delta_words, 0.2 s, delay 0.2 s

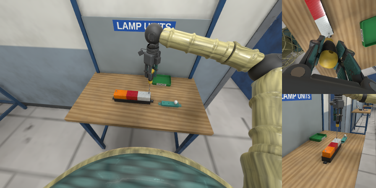R 60 403 540, 0 100 1, 72 0 69, 32. Camera 657, 0 73 68, 100 0 0

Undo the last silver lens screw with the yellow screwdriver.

R up 7 cw 15 close 9
